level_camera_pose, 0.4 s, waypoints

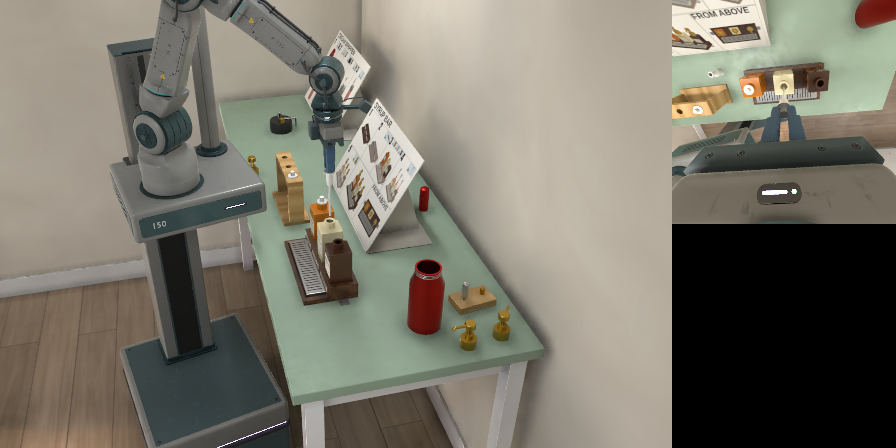R -23 770 1440, 1 100 0, 23 0 -97, 11. Base. Camera 1077, -1 55 84, 100 1 0
R494693610501600500523500403011 B500500500

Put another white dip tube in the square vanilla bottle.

R494712610501600501523500403000
